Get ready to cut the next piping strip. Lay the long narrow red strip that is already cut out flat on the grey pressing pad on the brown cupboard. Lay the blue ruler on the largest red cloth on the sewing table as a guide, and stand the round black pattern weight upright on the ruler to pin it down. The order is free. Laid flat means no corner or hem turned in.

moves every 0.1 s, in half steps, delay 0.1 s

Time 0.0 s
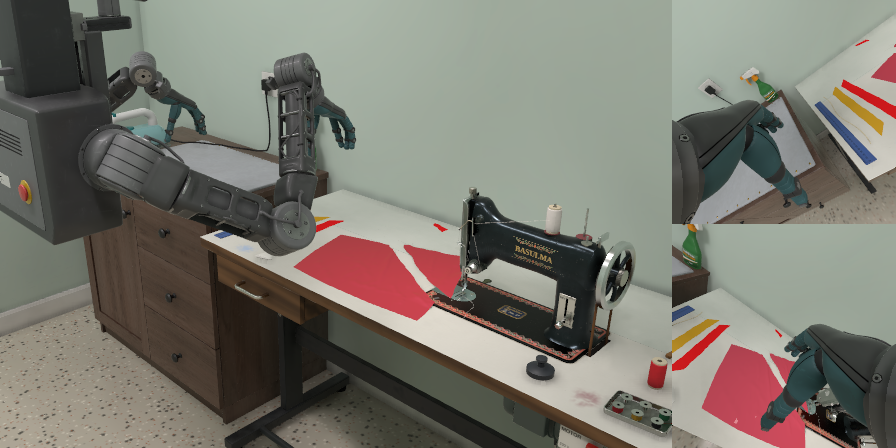C522 R496616665500600500571500571096t515488623i521606624m504606625r487607622e477638591 L395629748501600500430501429096t515512623i521394624m504394625r487393622e302632728

hold
Lm500502500
Li498500500m500519499r500511501
Li496500500m500544485r500542494
Li495500500m501555462r502563467
Lm502541456r503551448
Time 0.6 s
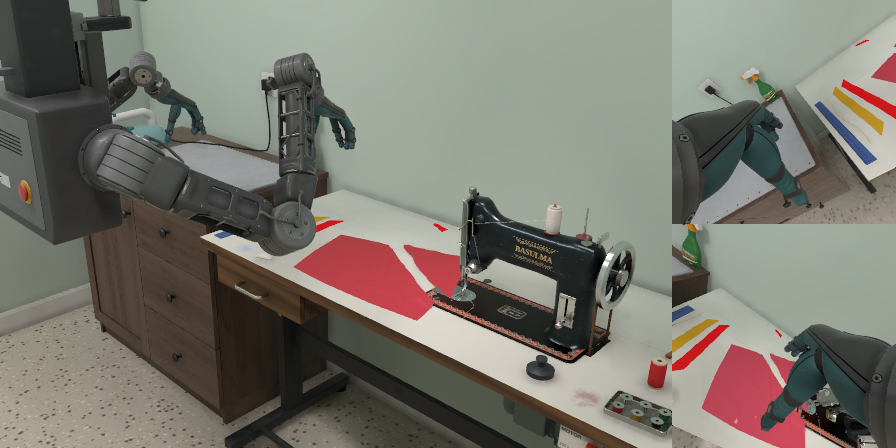C522 R496616665500600500571500571096t515488623i521606624m504606625r487607622e477638591 L395629748501600500430501429086t515512623i518395624m504427618r487422620e302632728

Li498500500m502518469r503524455
Lm501504487r501504478
Lm500501493r500501493
Lt500499500i500501500r500499496
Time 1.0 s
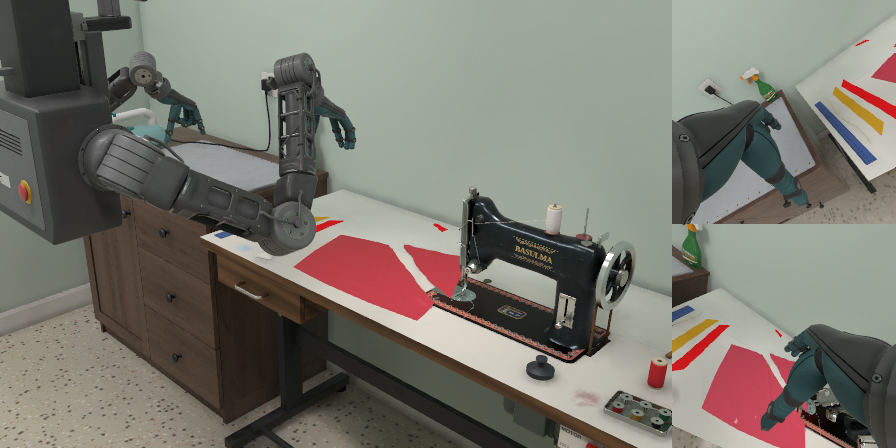C522 R496616665500600500571500571096t515488623i521606624m504606625r487607622e477638591 L395629748501600500430501429072t515512623i516395624m506456579r490460570e302632728

L511508495t500488501i500511501r500499497
L531520486t500486501i500512501
L556536477t500485501i500515501
L575548469500498500500t500487500i500514500
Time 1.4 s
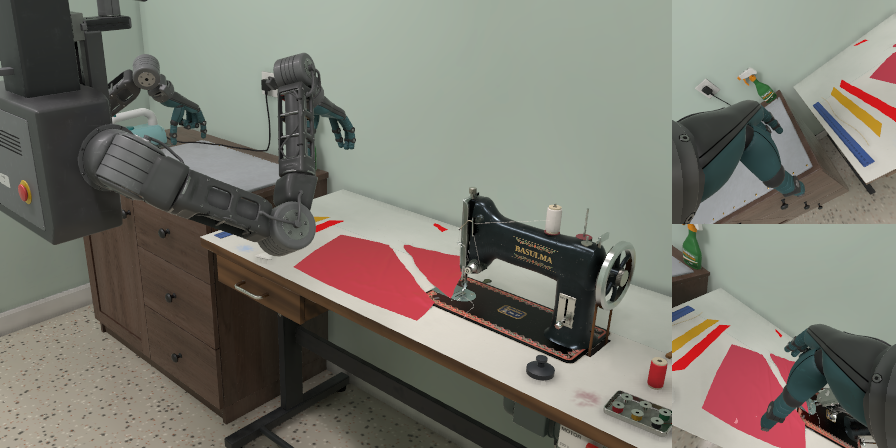C522 R496616665500600500571500571096t515488623i521606624m504606625r487607622e477638591 L398632746500600500430500429054t515500624i516406625m506457575r490460566e304633728

L586556464t500497500i500503500
L590560461t500487500i500512500m501500498r500500498
L592560461t500495500i500504500m501500500r500501500
L592560461500498500500t500496500
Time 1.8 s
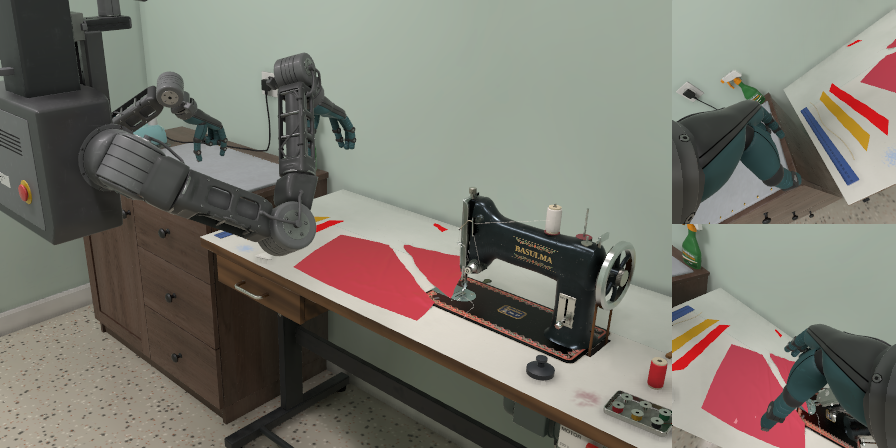C522 R496616665500600500571500570096t515488623i521606624m504606625r487607622e477638591 L416643739500600500430500428036t515489625i515419626m506456574r490460565e317639727

L592558461t500494499i500507499m499500500r500500501
L590560461t499500500i499500500
L588560463t500501500
L588560463
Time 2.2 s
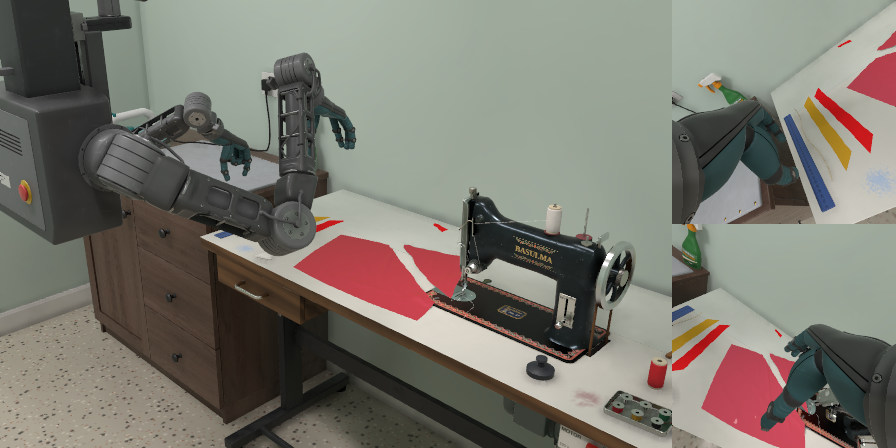C522 R496616665500600500571500571096t515488623i521606624m504606625r487607622e477638591 L434655731500600500431499428030t515485624i515423625m506456574r490460566e332644722

L590558461502498498500i500498500m501500500
L592558461
L590558461500498500500e570504466
L588558463500498500500e570500464
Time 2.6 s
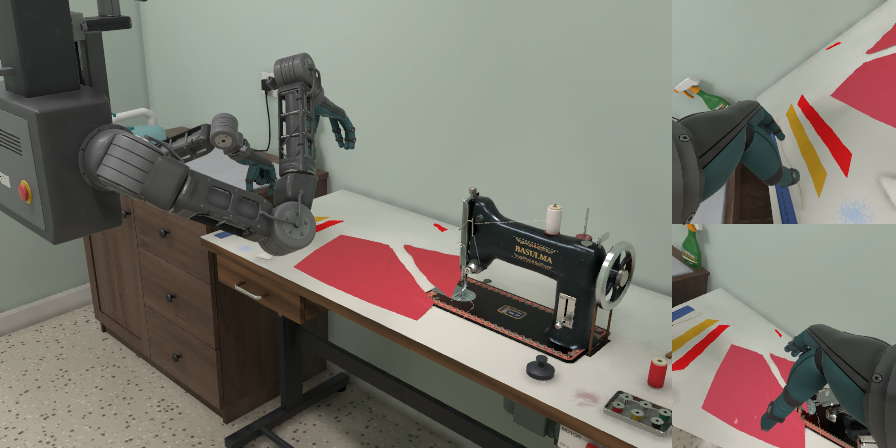C522 R496616665500600500571500571096t515488623i521606624m504606625r487607622e477638591 L452667724500600500432500427034t515487624i515420625m506456574r490460566e347648716

L579552469e562498465
L563542472
L540526483
L517512494
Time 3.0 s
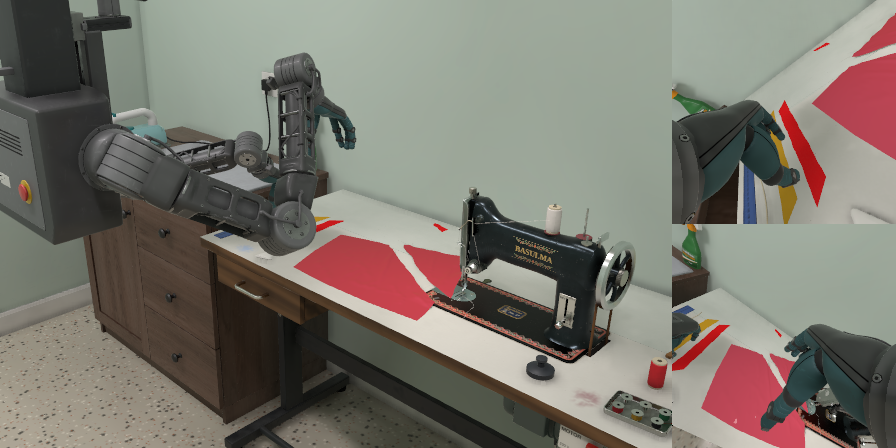C522 R496616665500600500571500570096t515488623i521606624m504606625r487607622e477638591 L467676717500600500432500426034t515487624i515420625m507456574r490460566e360647708

hold
hold
hold
L498524498
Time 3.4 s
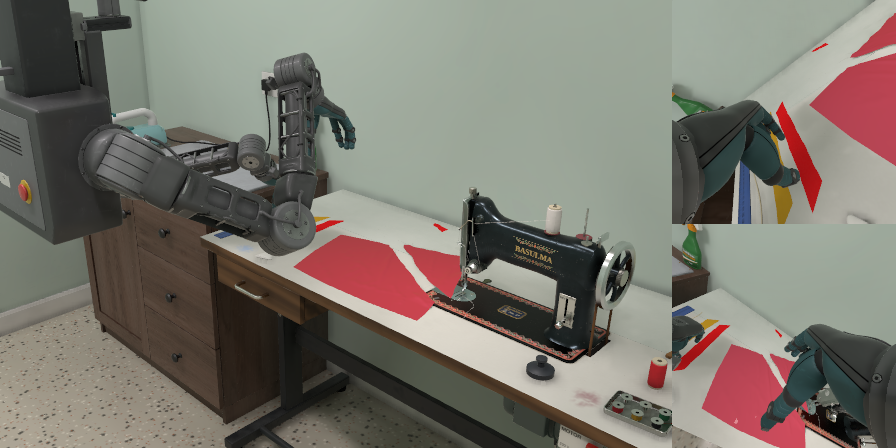C522 R496616665500600500571500571096t515488623i521606624m504606625r487607622e477638591 L468677717500600500432500426034t515487624i515420625m507456574r490460566e361647707

L496546498500498498500
L494566499
L496564498502498498500
L498554498
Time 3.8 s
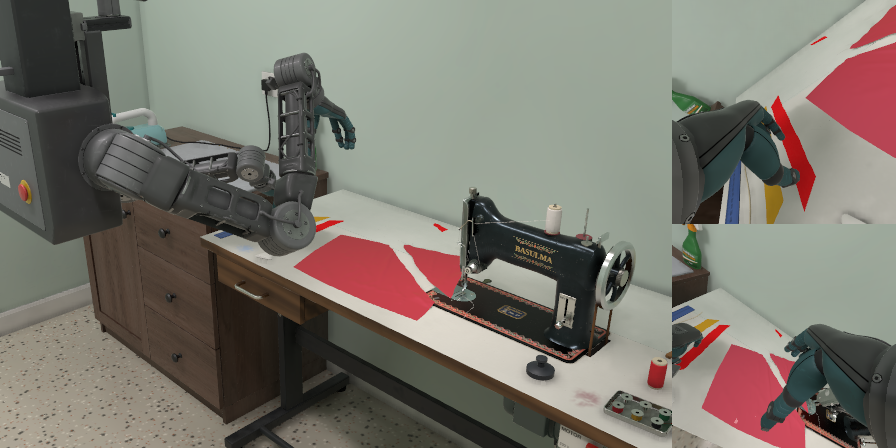C522 R496616665500600500571500571096t515488623i521606624m504606625r487607622e477638591 L467686717501600500433500426034t515487624i515420625m507456574r490460566e360650706

L498538498
L498528500
L500522502
L500514502
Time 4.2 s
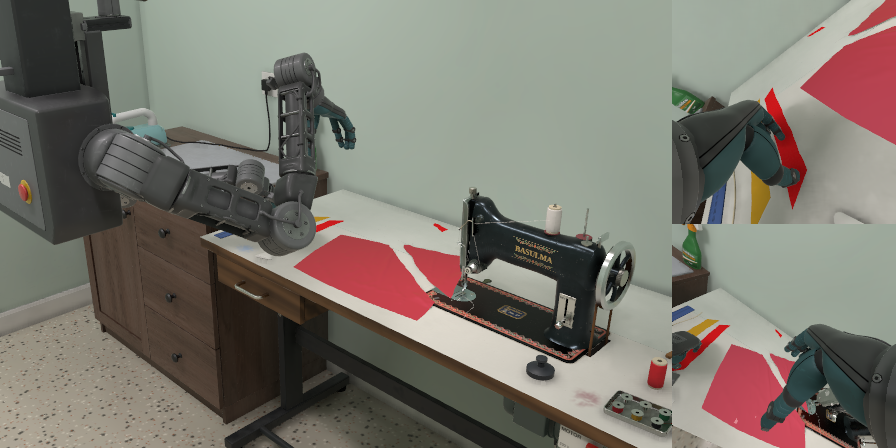C522 R496616665500600500571500571096t515488623i521606624m504606625r487607622e477638591 L467694717501600501433501426034t515487624i515420625m507456574r490460566e358653704

L500508500500498500500
hold
Lt501498500
Lt501497500
L498508498t501494500i500505500
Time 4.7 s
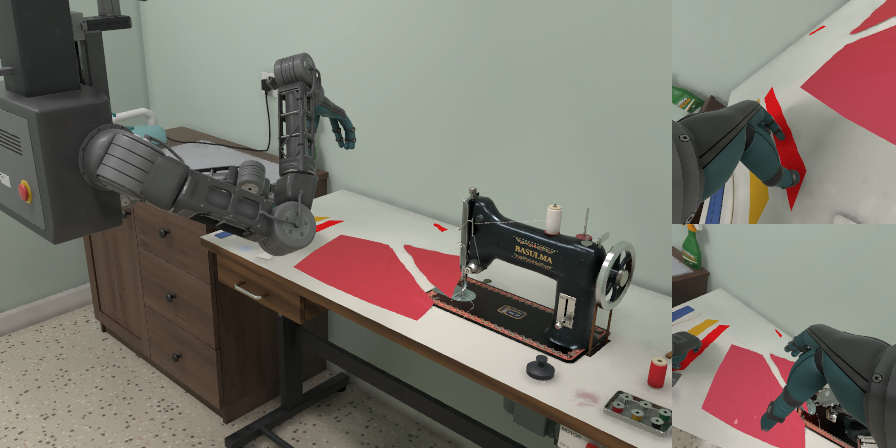C522 R496616665500600500571500571096t515488623i521606624m504606625r487607622e477638591 L467694717501600500434501425035t514488624i515419625m507456574r490460566e358653703

L498508498502500500500
Li500505500
Lt501495500i500505500
L498510500i500505500
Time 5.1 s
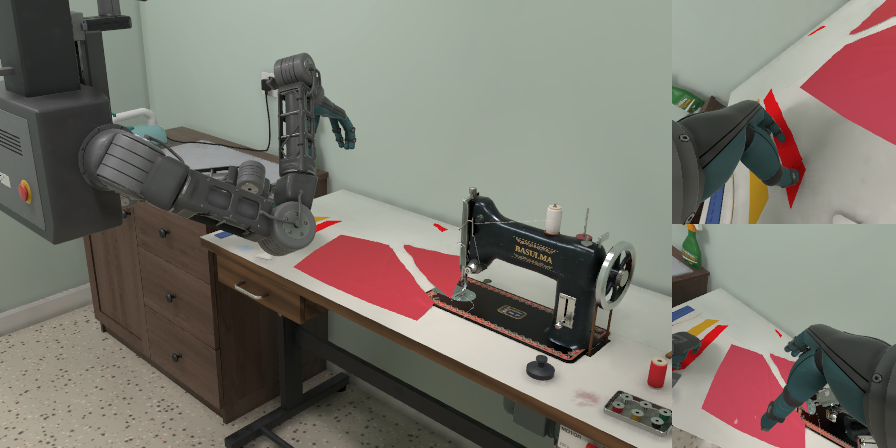C522 R496616665500600500571500571096t515488623i521606624m504606625r487607622e477638591 L467694717501600501434501425031t514486624i515424625m507456574r490460566e358653703

L498510500500500500500t501500500i500505500
Li500505500
Li500505500
L496510498500500502500i500505500
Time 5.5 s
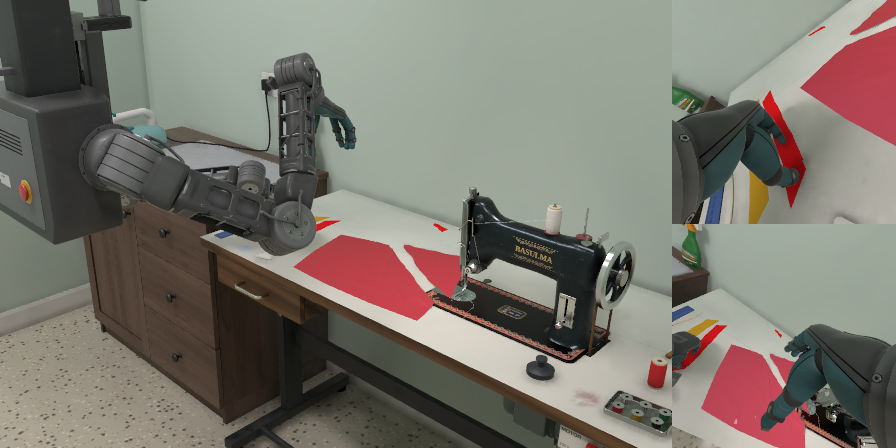C522 R496616665500600500571500571096t515488623i521606624m504606625r487607622e477638591 L467694717502600500434501425029t514487624i515429625m507457574r490460566e358653703

L496510498498500502500i500506500
Li500506500
Li500507500
L493510495500500502500i501507499
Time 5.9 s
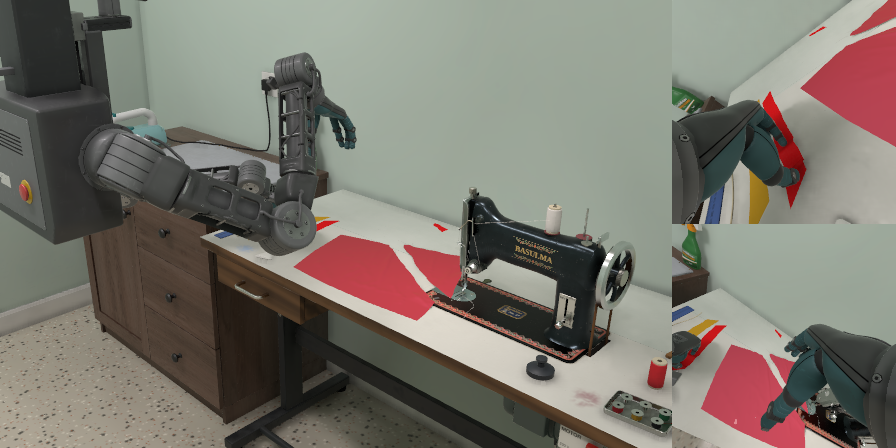C522 R496616665500600500571500571096t515488623i521606624m504606625r487607622e477638591 L468694717502600500434501425027t515486624i515432626m507457574r490460566e359653703

Li501508499
Li501507499
hold
Li501504500
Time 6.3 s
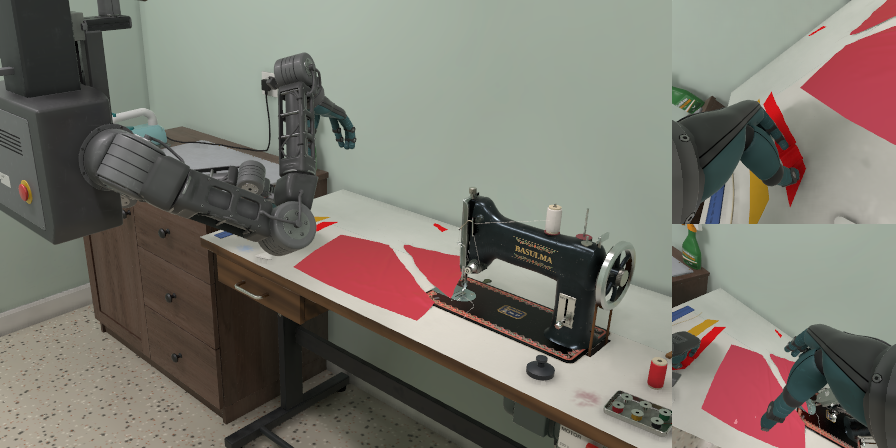C522 R496616665500600500571500571096t515488623i521606624m504606625r487607622e477638591 L467694717501600501434501425023t515486624i516440625m507457574r490460566e358653703

Li500504500
hold
Li500505500
L496508496i501505500
L496506496i501505500
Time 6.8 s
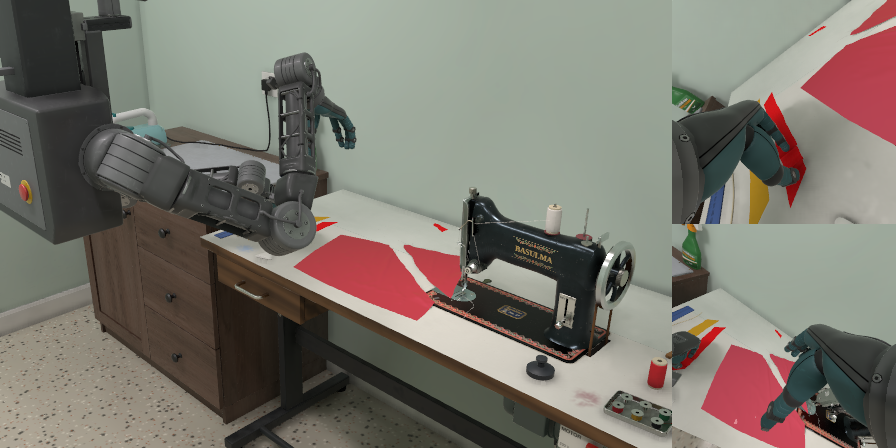C522 R496616665500600500571500571096t515488623i521606624m504606625r487607622e477638591 L467694717501600501434502425021t515486624i516443626m507457574r490460566e358653703

L496504496i501506499
L498496496i501506499
L500484500498500502500
L504468504t500495500i500501500e507486511
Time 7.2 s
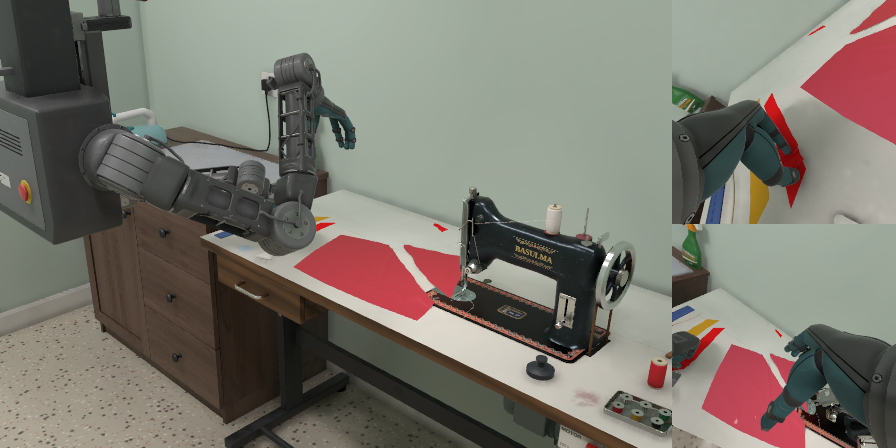C522 R496616665500600500571500571096t515488623i521606624m504606625r487607622e477638591 L467694717501600500434501425018t515486624i517450625m507457574r490460566e358653703

L507452509t500488499i500505498m500500499r500500499e510480515
L509442511t500484499i501508497m500500497r500500497e514476514
L509436511t500493500i500501500m500500501r499500500
L509440509t500496501i499494502r500500501
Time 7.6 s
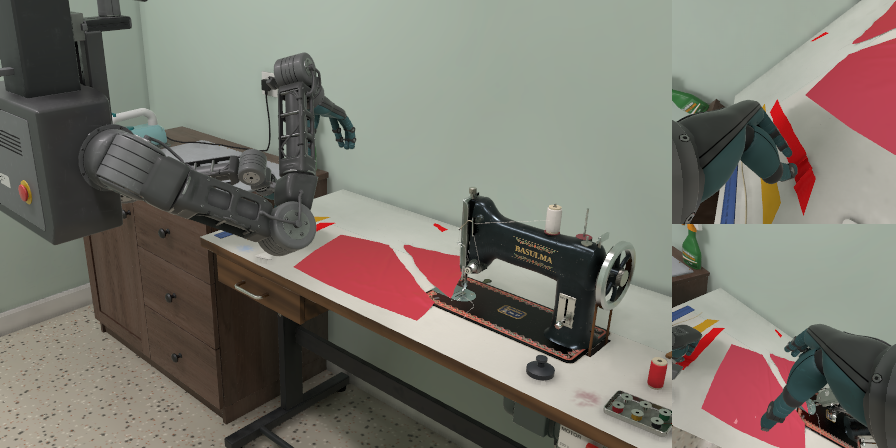C522 R496616665500600500571500571096t515488623i521606624m504606625r487607622e477638591 L468686718500600500434500425005t515476624i518456623m507456573r490460565e360650706

L507454507t500497501
Lt500495501
Lt500493500
L500502500t500493500
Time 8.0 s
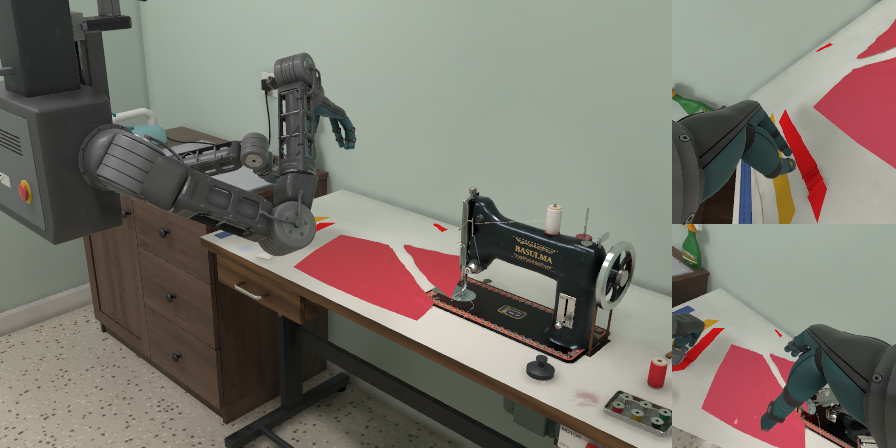C522 R496616665500600500571500571096t515488623i521606624m504606625r487607622e477638591 L469677720500600500434500425001t515471625i517452625m507457574r490460566e363646707

Lt500493500
Lt500494500
Lt500493500
L495506495t500506499i498486501
